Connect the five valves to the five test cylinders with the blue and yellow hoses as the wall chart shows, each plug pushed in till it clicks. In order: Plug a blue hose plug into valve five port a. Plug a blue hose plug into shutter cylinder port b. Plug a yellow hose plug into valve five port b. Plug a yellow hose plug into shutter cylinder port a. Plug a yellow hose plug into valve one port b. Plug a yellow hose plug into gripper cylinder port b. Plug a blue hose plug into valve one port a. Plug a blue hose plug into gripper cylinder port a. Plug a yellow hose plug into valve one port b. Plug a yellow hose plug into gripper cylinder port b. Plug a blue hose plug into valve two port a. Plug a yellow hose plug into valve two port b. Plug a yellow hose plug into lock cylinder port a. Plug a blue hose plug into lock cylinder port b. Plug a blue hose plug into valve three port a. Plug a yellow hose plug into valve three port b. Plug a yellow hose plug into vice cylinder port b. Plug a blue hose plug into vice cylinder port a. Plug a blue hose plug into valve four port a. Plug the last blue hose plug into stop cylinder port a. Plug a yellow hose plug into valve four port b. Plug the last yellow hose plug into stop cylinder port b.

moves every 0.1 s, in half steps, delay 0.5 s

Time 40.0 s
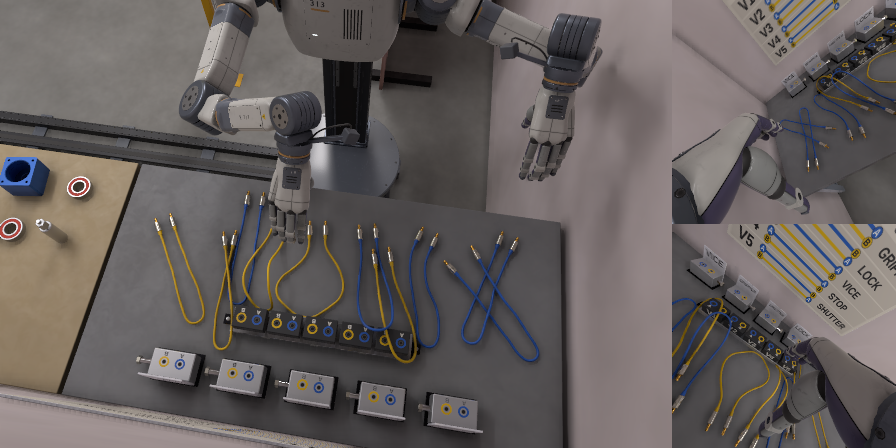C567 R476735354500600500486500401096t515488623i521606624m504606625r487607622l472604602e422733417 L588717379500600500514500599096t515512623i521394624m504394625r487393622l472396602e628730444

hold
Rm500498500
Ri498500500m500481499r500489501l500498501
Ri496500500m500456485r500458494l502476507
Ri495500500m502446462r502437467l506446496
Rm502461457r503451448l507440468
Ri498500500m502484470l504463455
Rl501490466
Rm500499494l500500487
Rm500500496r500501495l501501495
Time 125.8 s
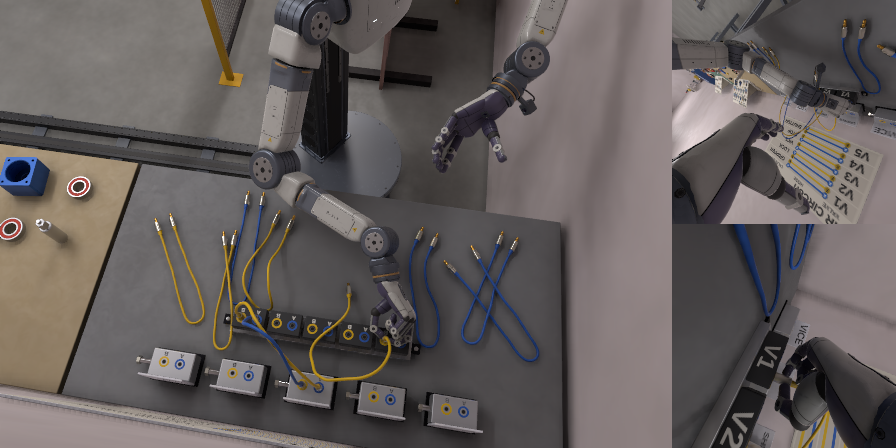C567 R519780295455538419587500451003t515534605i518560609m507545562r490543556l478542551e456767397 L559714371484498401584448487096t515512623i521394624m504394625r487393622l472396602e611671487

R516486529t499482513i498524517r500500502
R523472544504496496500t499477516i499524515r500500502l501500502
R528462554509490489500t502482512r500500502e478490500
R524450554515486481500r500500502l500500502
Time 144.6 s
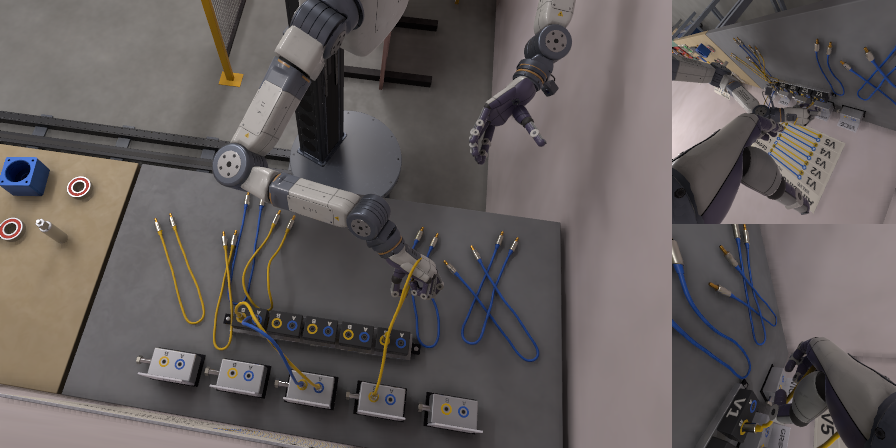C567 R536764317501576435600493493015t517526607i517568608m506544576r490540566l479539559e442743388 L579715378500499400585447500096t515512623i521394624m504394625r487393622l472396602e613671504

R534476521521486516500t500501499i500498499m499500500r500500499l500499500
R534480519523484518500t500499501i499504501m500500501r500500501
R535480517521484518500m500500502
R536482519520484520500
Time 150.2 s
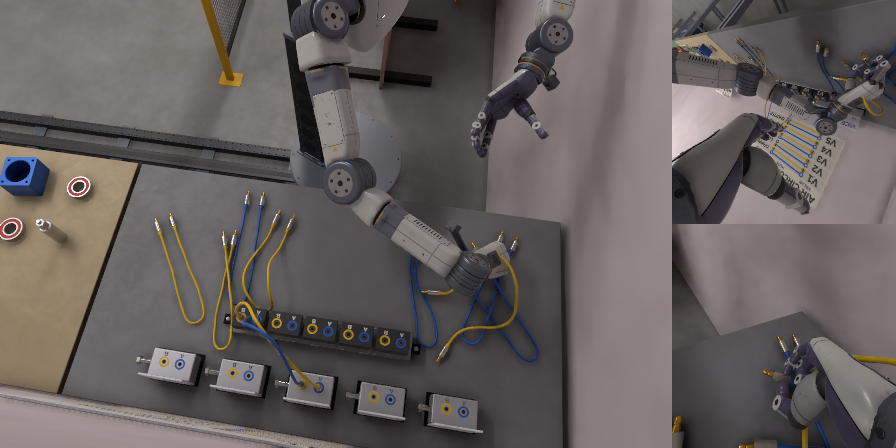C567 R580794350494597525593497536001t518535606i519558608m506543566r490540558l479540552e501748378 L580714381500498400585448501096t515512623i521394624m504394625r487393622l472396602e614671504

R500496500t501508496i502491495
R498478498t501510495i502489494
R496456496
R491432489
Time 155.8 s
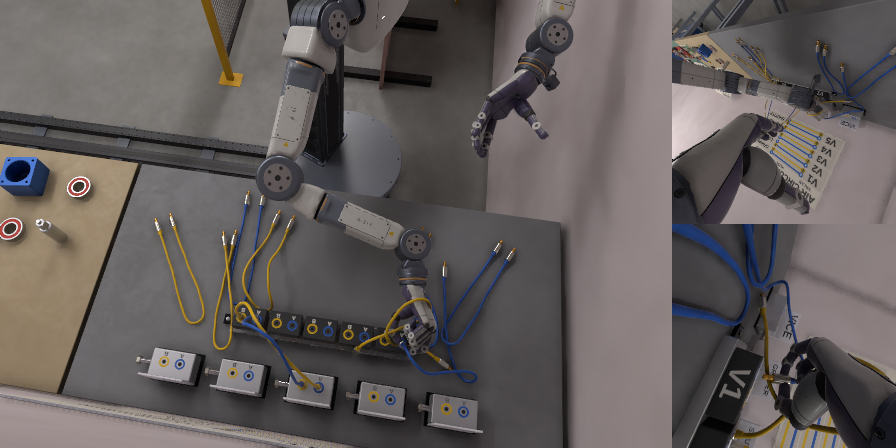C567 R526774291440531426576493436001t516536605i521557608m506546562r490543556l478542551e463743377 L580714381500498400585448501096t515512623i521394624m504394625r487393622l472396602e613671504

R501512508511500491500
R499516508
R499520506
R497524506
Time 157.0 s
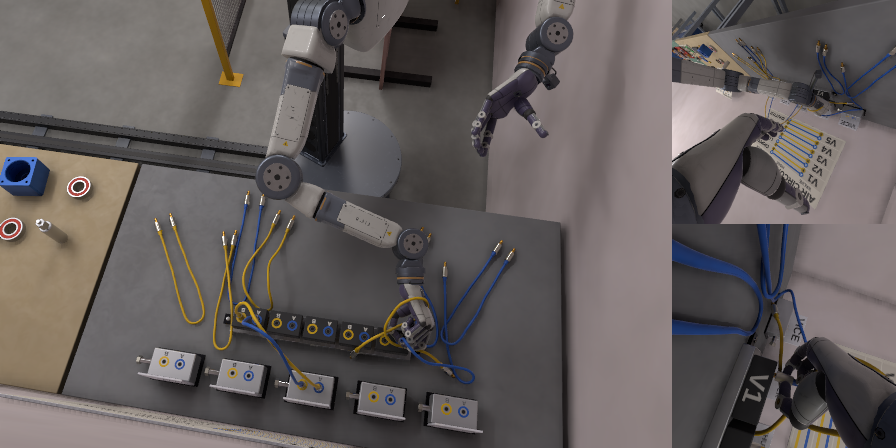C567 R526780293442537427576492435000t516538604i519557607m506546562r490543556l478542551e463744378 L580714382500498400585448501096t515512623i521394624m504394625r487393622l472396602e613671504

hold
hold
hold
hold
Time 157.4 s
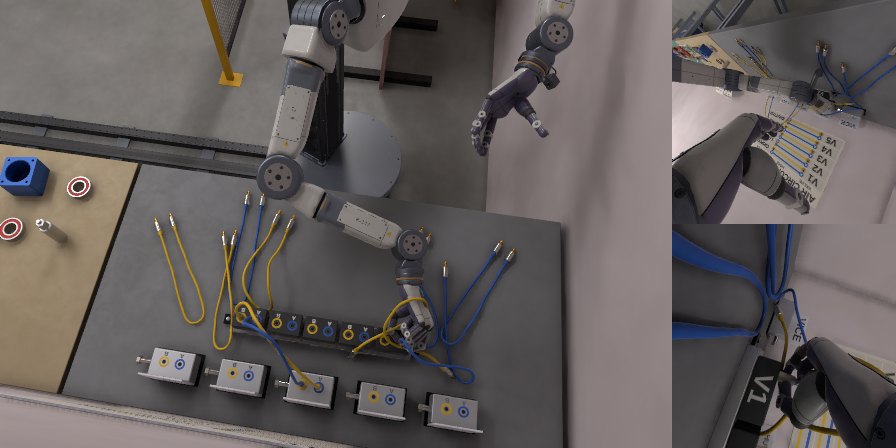C567 R526781293442537427576491435000t515538604i518558608m506546562r490543556l478542551e463745378 L580714382500498400585448501096t515512623i521394624m504394625r487393622l472396602e613671504

R498512502
R500502500t505517490m500500501
R500500500t504512494i503484491m500499503r500499502l501500501
Rt503501500i501496497m500499506r500499504l501498505
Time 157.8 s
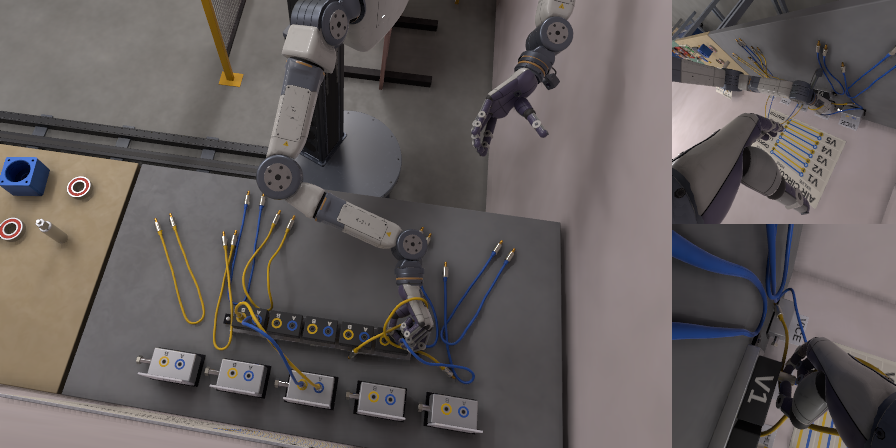C567 R526781294442537427576491435000t515538604i518559608m506546562r490543556l478542551e463745378 L580714382500498400585448501096t515512623i521394624m504394625r487393622l472396602e613671504

Rt502493501i499505499m500498509r500498508l500499505
Rt501492502i499506500m500499507l501498507
Rt501492502i499505500m500500508r500499505l501499504
Rt500496501i499503500m500500506
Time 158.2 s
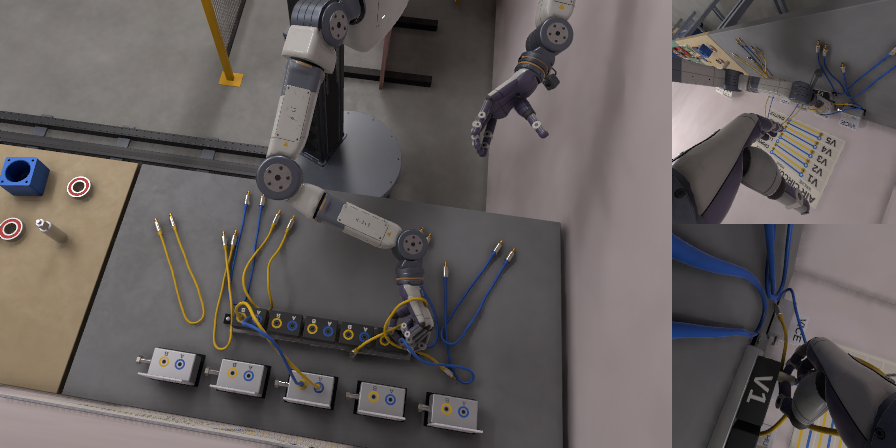C567 R526781293442537428576492435000t516538604i518559608m506546562r490543556l478542551e463745378 L580714381500498400585448501096t515512623i521394624m504394625r487393622l472396602e613671504

Rt500499500m500500506l500500501
R500500500t499494500i499506500r500500501
R505494506t497486504i497516505
R515488517t498482513i498524517m499501502
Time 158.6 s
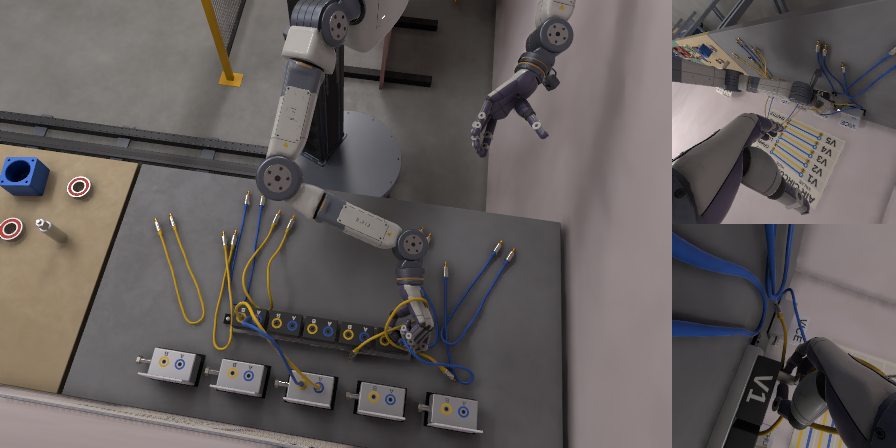C567 R526781294442537428576493435006t518532606i518563608m506544570r490541563l478540557e463745378 L580714381500498400585448501096t515512623i521394624m504394625r487393622l472396602e613671504

R527476532t498477516i499525516m499500499e508496497
R534468543t501482512i501517509m500500497
R538460547i502509501
R538460545t499496501i501500500
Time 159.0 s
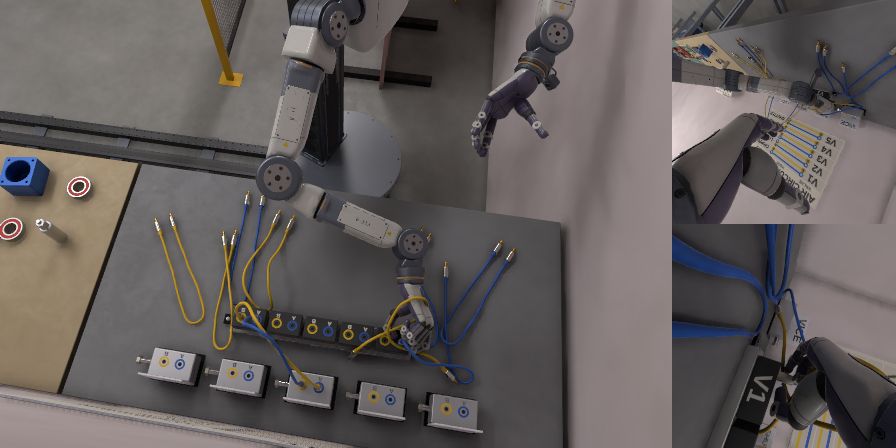C567 R526781294442537428576493435013t518527607i517567608m507543576r490540566l479539559e463745378 L580714381500498400585448501096t515512623i521394624m504394625r487393622l472396602e613671504

R533460539i500497500m500500499
R525464532i499500499
R518472524i499502498
R515480517i499503498
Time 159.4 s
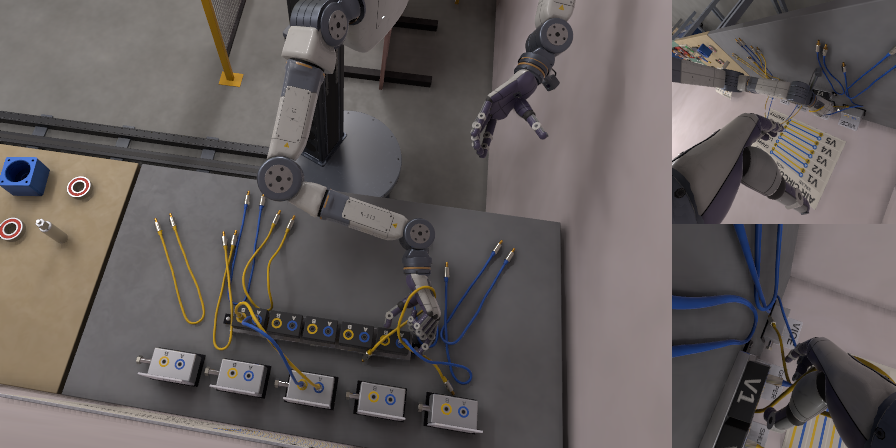C567 R531777300442537428576493435055t516501624i515598625m506544576r490540566l479539560e464744378 L580714381500498400585448501096t515512623i521394624m504394625r487393622l472396602e613671504

R507490511i500504498
R504496504i500504498
Ri500504498
Ri500504498
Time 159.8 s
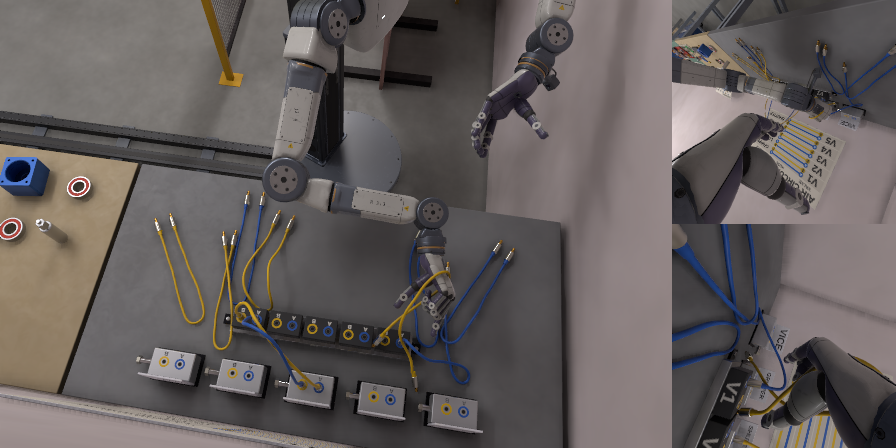C567 R537769308442537428576493435056t515497625i516593627m506544574r490540566l479539560e467745377 L580714381500498400585448501096t515512623i521394624m504394625r487393622l472396602e613671504

Ri500504498
Ri500504498
Ri500504498
Ri500504498
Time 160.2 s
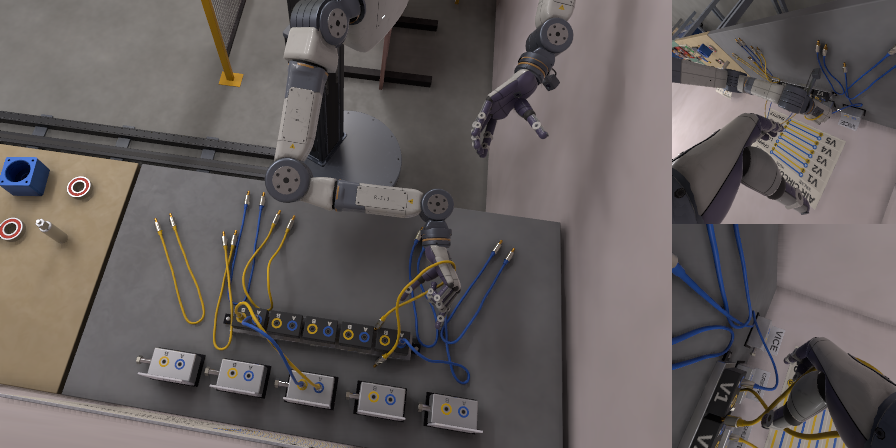C567 R539766310442537428576493435056t515497625i515592627m506544574r490540566l479539560e468745377 L580714381500498400585448501096t515512623i521394624m504394625r487393622l472396602e613671504

Ri500504498
Ri500505498
Ri500505498
hold
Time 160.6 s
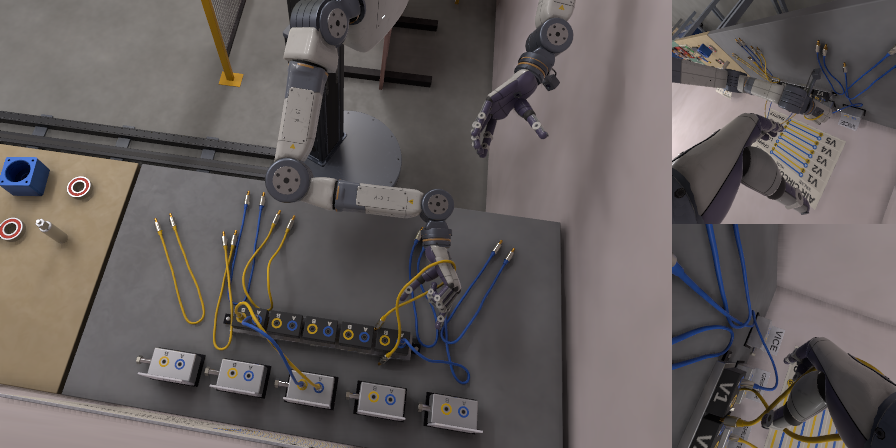C567 R539766310442537428576493435056t515497625i515592627m506544574r490540566l479539560e468745377 L580714381500498400585448501096t515512623i521394624m504394625r487393622l472396602e613671504

Ri500504498
Ri500504498
Ri500504498
Ri500504498
Ri500504498
Ri500504498
Ri500504498
Ri500504498
Ri500504498
Ri500504498
Ri500505498
Ri500505498
hold
Ri500504498
Ri500504498
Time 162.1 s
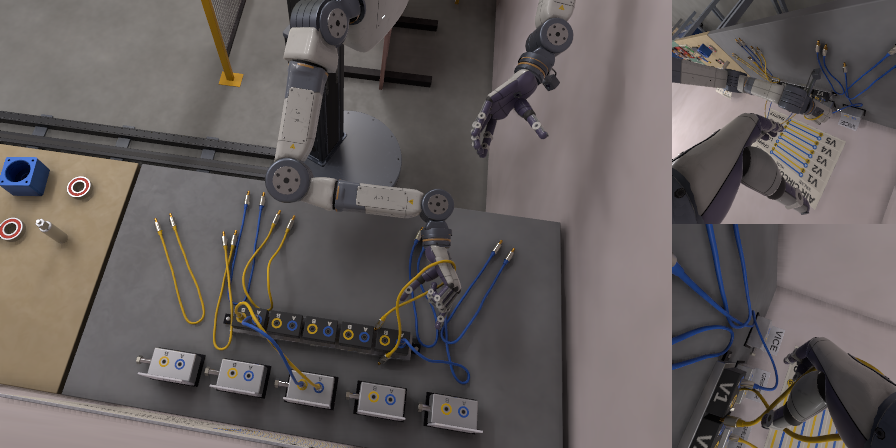C567 R539766310442537428576493435056t515497625i515593627m506544574r490540566l479539560e468745377 L580714381500498400585448501096t515512623i521394624m504394625r487393622l472396602e613671504

R498498500t501495500i500509498
R496484502
R492466503
R483446509505502494500t500499500
R477434516513502489500
R472434522520504482500
R470444523524506476500e465452491
R470456523529506472500e462454495
R470462523530506473500e460454499
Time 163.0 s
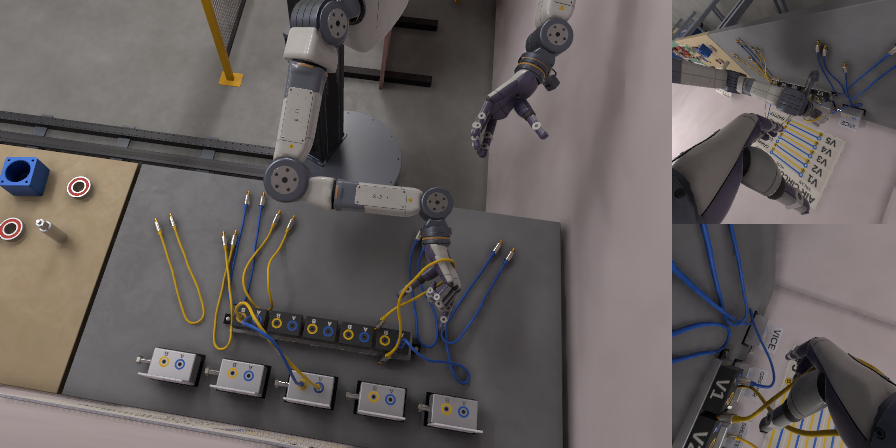C567 R539763310442537428576493435065t515492624i515601625m506544574r490540566l479539560e467744377 L580714381500498400585448501096t515512623i521394624m504394625r487393622l472396602e613671504

R471470528530506473500
R471474530529506472500
R471478530529506472500
R471480528529506472500
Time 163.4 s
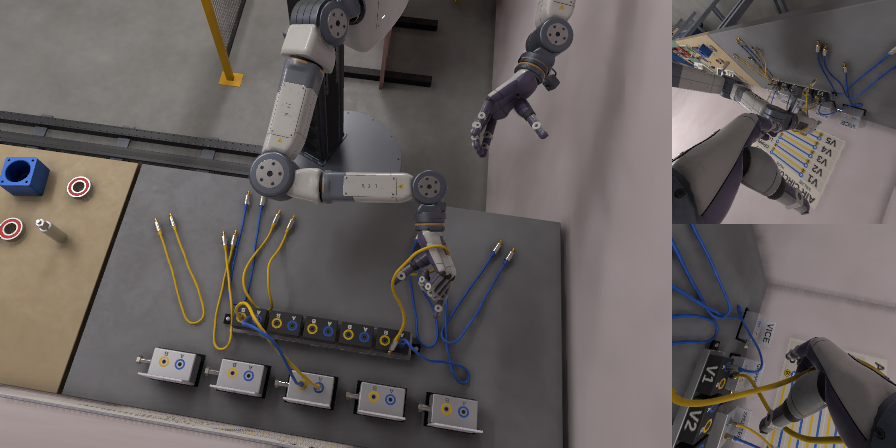C567 R533751315446552434573492433066t515492624i515601625m506544574r490540566l479539560e461736375 L580714381500498400585448501096t515512623i521394624m504394625r487393622l472396602e613671504

R478486526524506476500e444344517
R486490525520504480500e460328525
R486494523519504484500e473364530
R482494523522504482500
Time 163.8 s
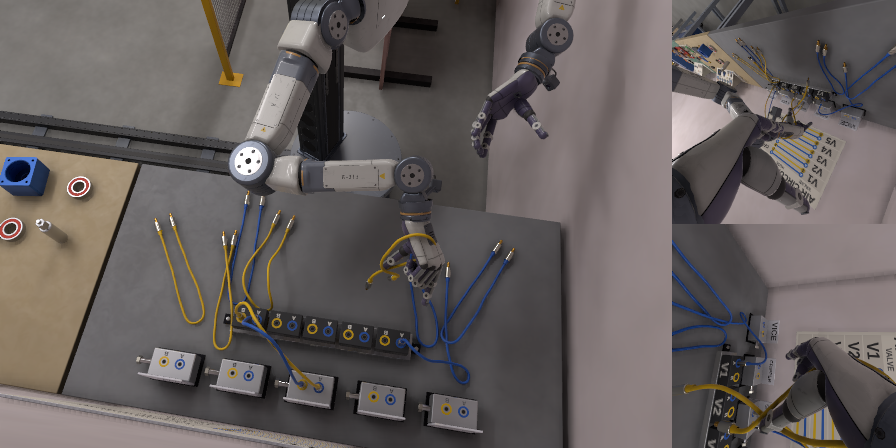C567 R528746321456574449569492428066t515492624i515601625m506544574r490540566l479539560e452726375 L580714381500498400585448501096t515512623i521394624m504394625r487393622l472396602e613671504

R476498526524506478500
R469498533527506472500
R468502539529506470500
R470504546529506472500
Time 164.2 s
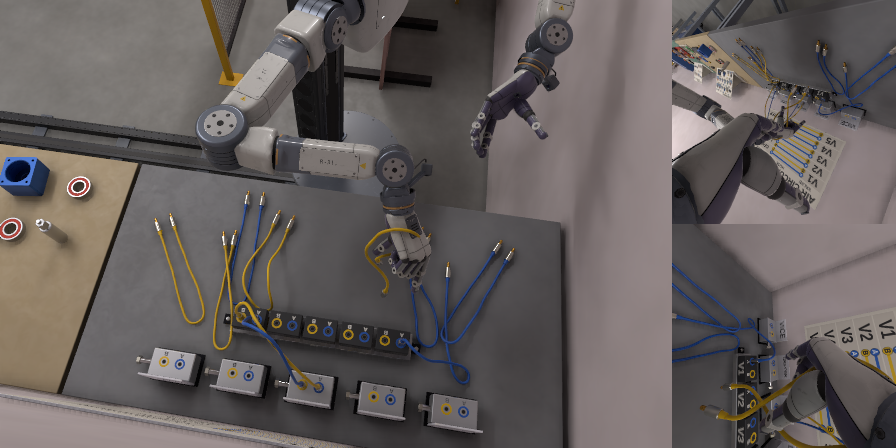C567 R524743327468588464565493425066t515492624i515601625m506544574r490540566l479539560e441699379 L580714381500498400585448501096t515512623i521394624m504394625r487393622l472396602e613671504

R474510546526504476500
R476512544522504480500
R481512534
R488508525504500496500
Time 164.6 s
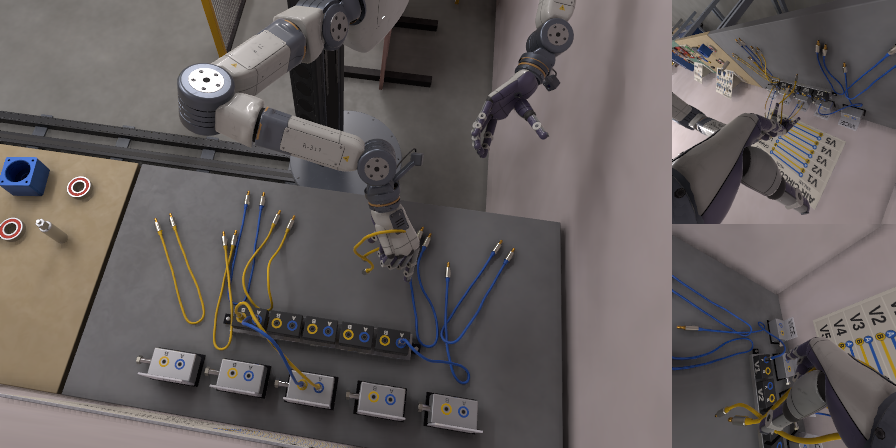C567 R520743333481596480562496422066t515492624i515601625m506544574r490540566l479539560e436682387 L580714381500498400585448501096t515512623i521394624m504394625r487393622l472396602e613671504

hold
hold
hold
R500502500
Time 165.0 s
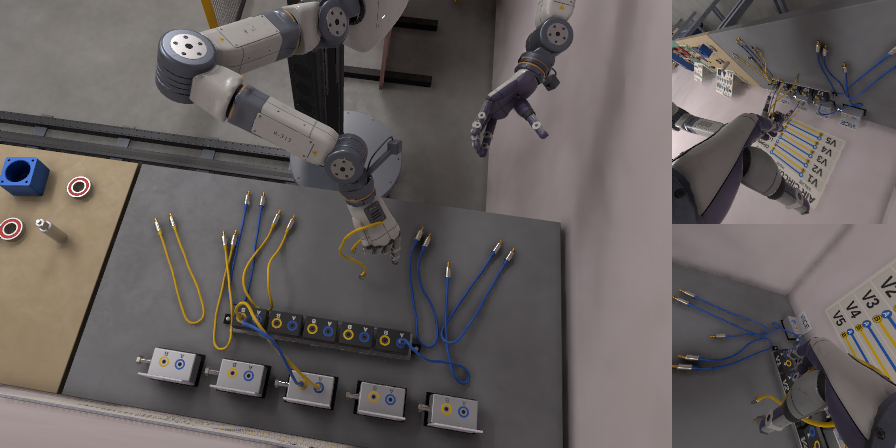C567 R515745343498600498559499419066t515492624i515601625m506544574r490540566l479539560e428674397 L580714381500498400585448501096t515512623i521394624m504394625r487393622l472396602e613671504

hold
hold
hold
hold
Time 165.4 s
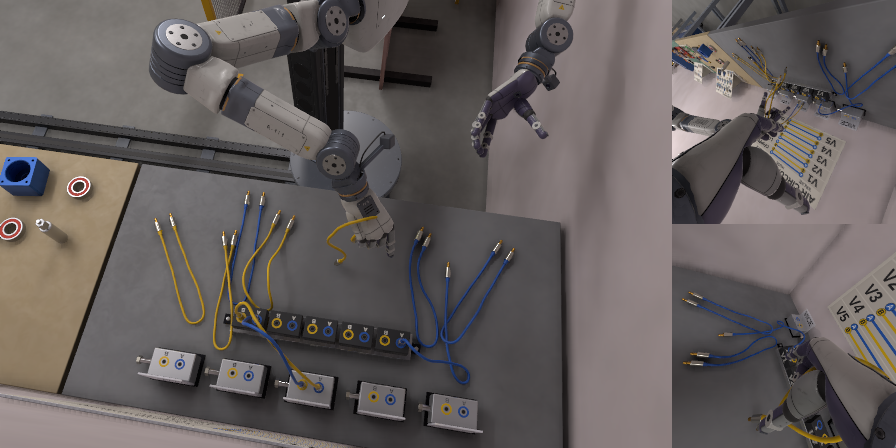C567 R513746346500600500558500419066t515492624i515601625m506544574r490540566l479539560e427673400 L580714381500498400585448501096t515512623i521394624m504394625r487393622l472396602e613671504

hold
hold
hold
hold
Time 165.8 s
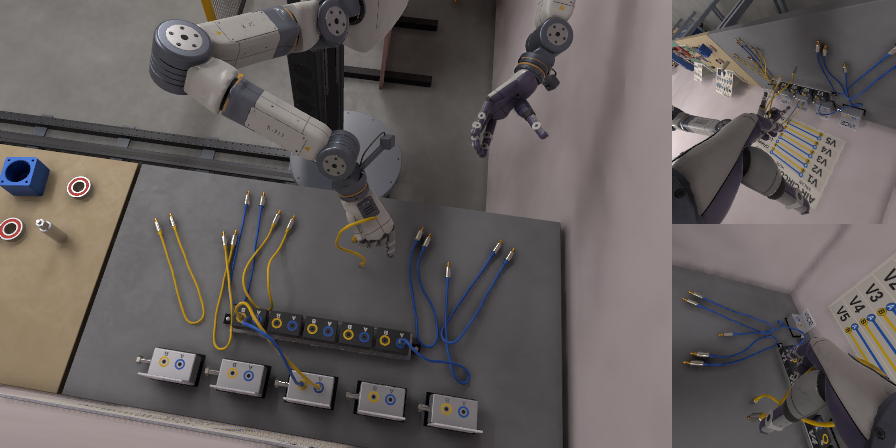C567 R513746346500600500558500419066t515492624i515601625m506544574r490540566l479539560e427673400 L580714381500498400585448501096t515512623i521394624m504394625r487393622l472396602e613671504

hold
hold
hold
hold
